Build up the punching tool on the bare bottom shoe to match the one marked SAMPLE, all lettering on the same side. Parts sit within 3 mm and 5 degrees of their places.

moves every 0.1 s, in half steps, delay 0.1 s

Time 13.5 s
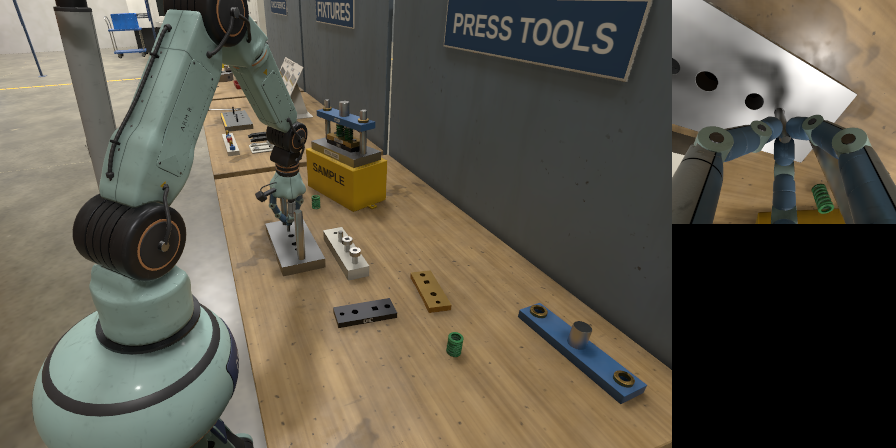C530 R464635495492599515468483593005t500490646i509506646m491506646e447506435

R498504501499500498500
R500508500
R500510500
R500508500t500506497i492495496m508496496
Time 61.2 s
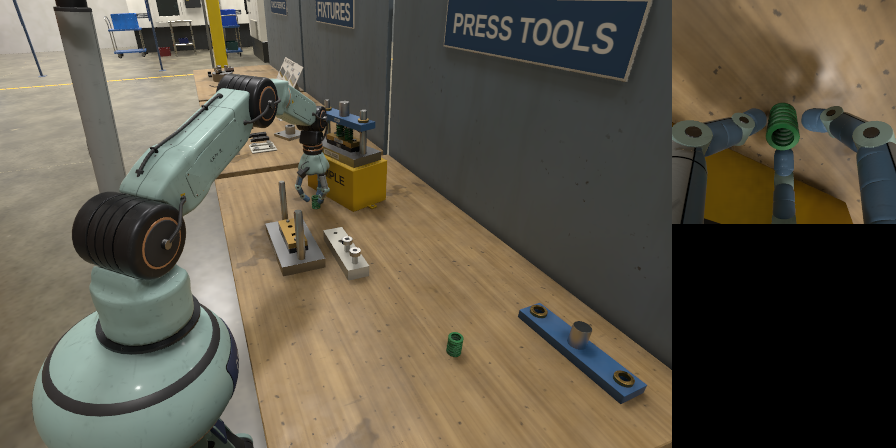C530 R480643544500600501436500577033t500476647i521512647m480512647e452549467

Rt500506500i495498500m505497500
Rt500501499i495498500m501499499
Rt500502499i498499499m503498498
Rt500512494i486492492m516490491
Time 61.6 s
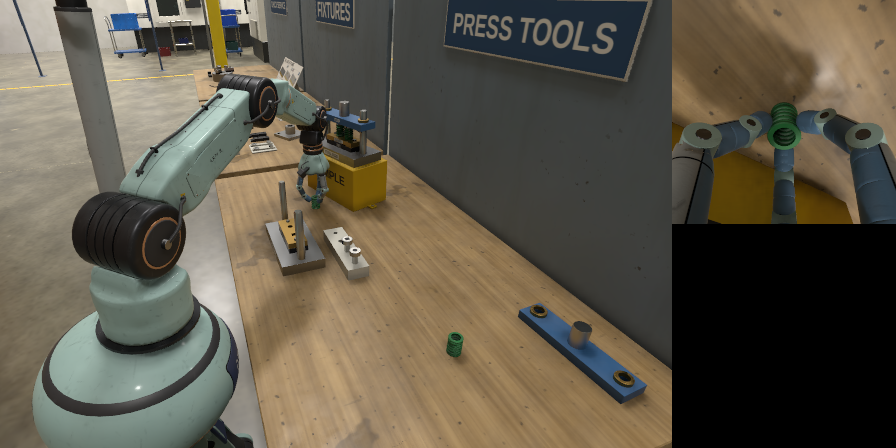C530 R480643544500600501436500577025t500480647i517510647m482510648e452549467

Rt500522489i475485483m528484482
Ri476486484
Rm526485483
Rm525485484
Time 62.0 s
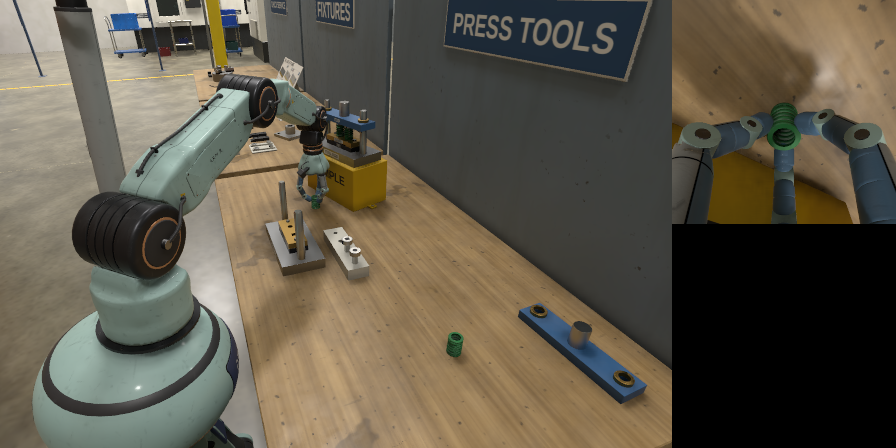C530 R480643544500600500436500576021t500481646i517509646m485509646e452549467

hold
hold
R500480500
R501458497500502500500
R498434489500504500500
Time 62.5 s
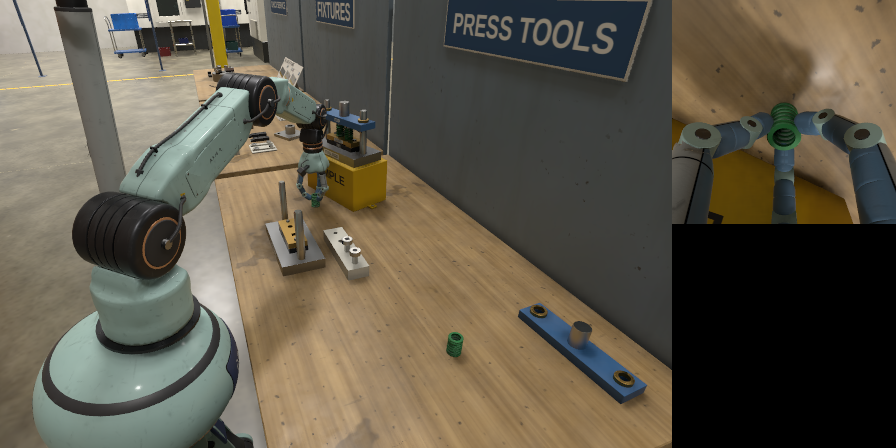C530 R480640544500600501436500577021t500481646i516509646m485509646e452548467

R496416479500508500500
R494410459500516500500
R489414441500524500500t500523488i473485482m527483481
R487424426498528501500t500522488i475486483m526484482
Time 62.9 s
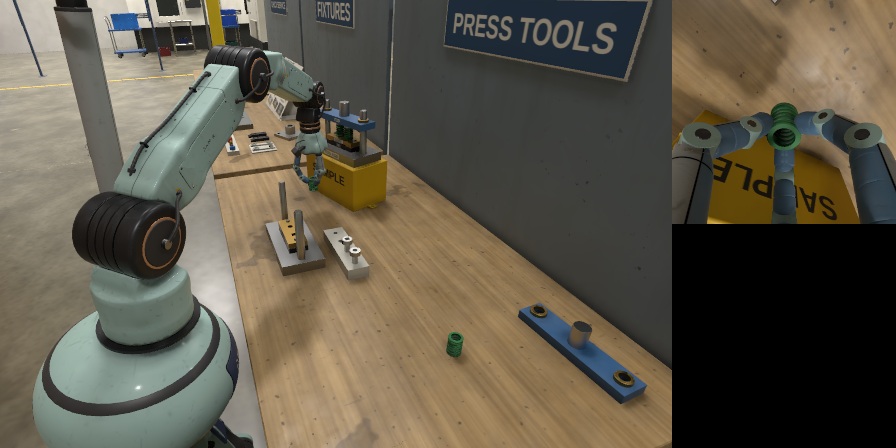C530 R479623537501600501443499582021t500481646i516509646m485509646e450535461

R485434415498532501500t500524486i472484480m529482479
R484446406498536501500t500526485i469483477m532481476
R484452402498538501500t500527483i468482475m533480474
R483458400498540501500
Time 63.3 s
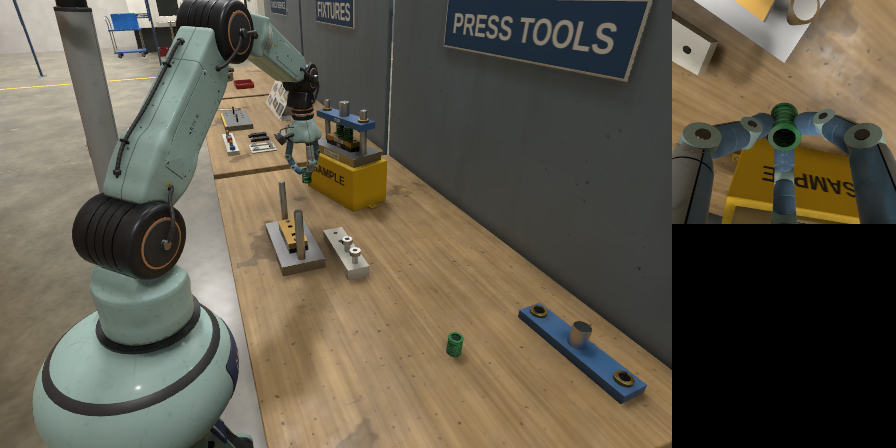C530 R476610519501600501465499594020t500482646i516509646m485509646e447514445

R483464397498542501500
R482474396498542501500
R482488396498540501500
R483514400498538501500
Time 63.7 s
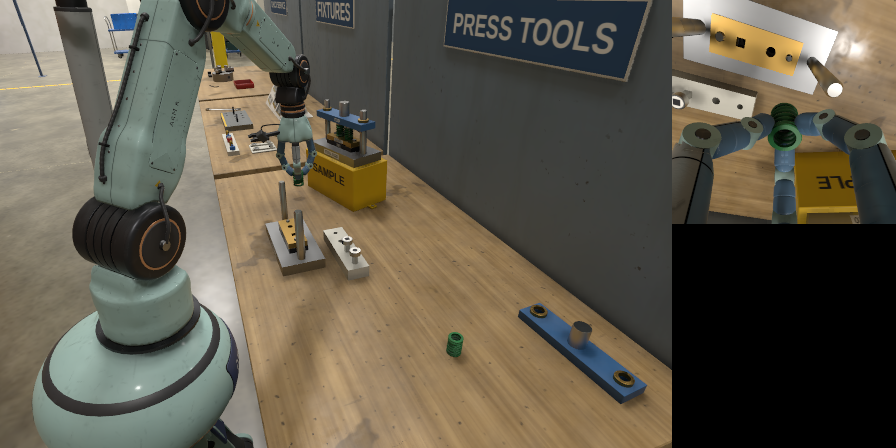C530 R472603494501600502498498600020t500482646i516509646m485509646e441497423

R485540411497536502500
R489566436497526502500
R494578464498516501500
R498568485
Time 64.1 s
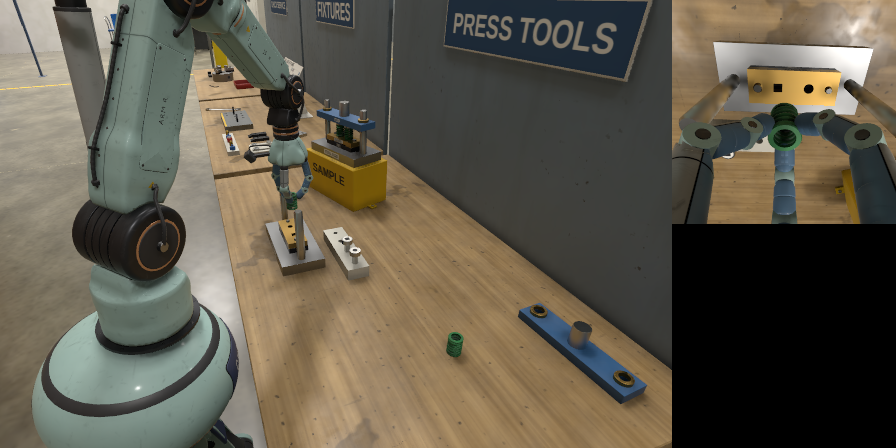C530 R469613480500600501517499599020t500483646i516509646m485509646e440495418

R500546496499502498500
R501522497
Rt500524487i470482478m530480477
R500500500t500519491i476486485m524484484
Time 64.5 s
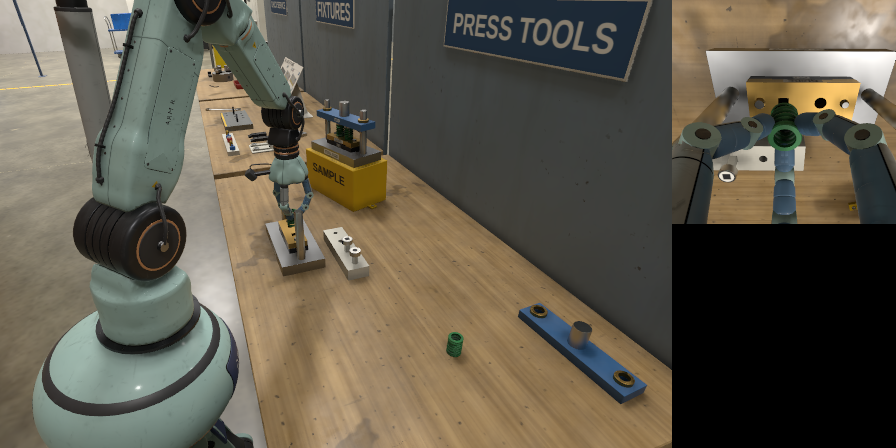C530 R469622479501600500519500598020t500483646i516509646m485509646e443497422

hold
R500502500t500519490
R500512500502500496500
R499524498503500493500
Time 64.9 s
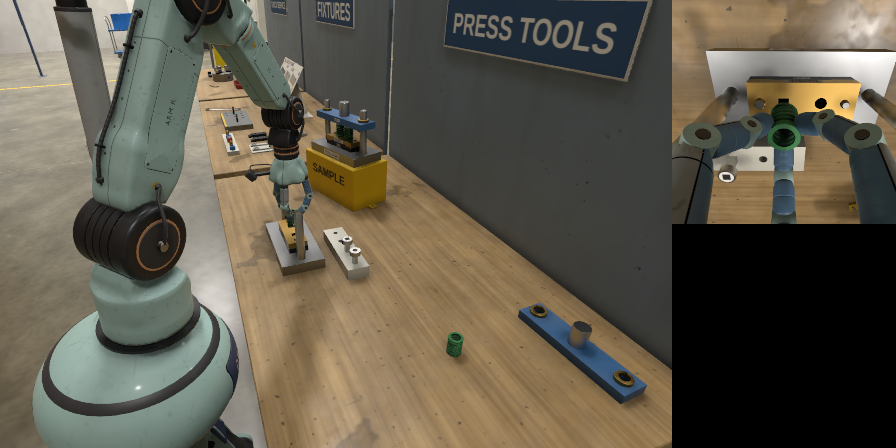C530 R469622479501600501519499598021t500482646i516509646m484509646e443497422

R497526499
R498520501502500496500
R500518500
R499514498t500515493i482489490m519488489
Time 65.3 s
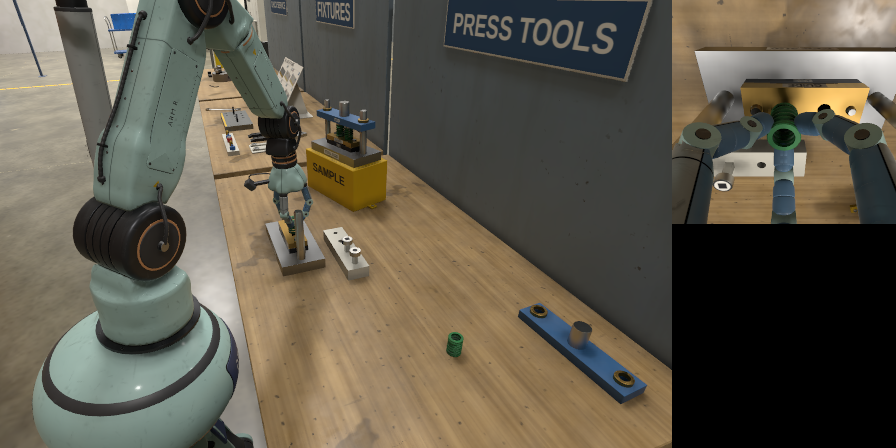C530 R469627479505600502519497598021t500481646i516509646m484509646e443498424

R500508500t500505498i493496497m507496497
Rt500499500i501501500m499500500
Rt500497500i503502500m497501500
Rt500495500i504502500m496502500
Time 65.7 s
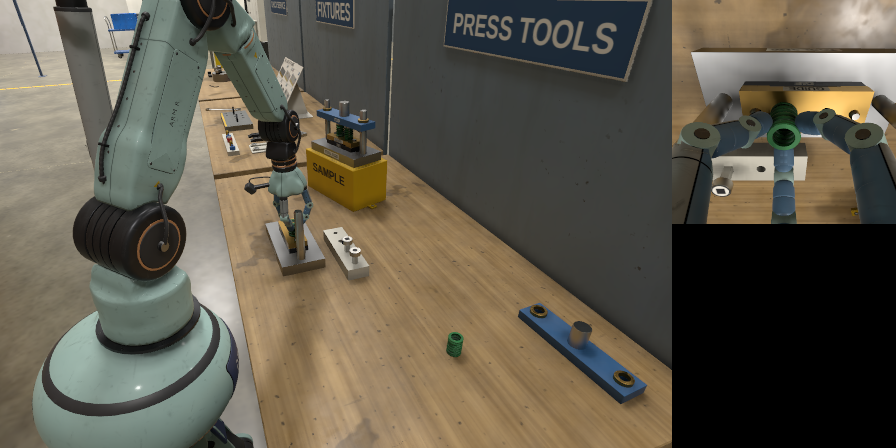C530 R469629479505600502519497598024t500480647i518510646m483510647e444499425

Rt500493500i506504500m493504499
Ri505503501m495504500
Rt500497500i503502500m497502500
Rm499501500
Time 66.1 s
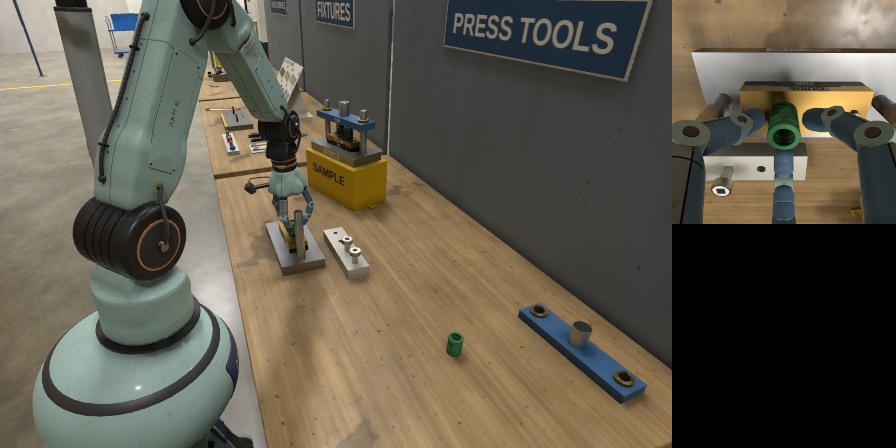C530 R469629479505600502519497598038t500473647i523513647m477513647e444499425

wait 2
R500484500
R500464500t500497500i503502500m497501500
R501442497
R504428495i502501500m498501500
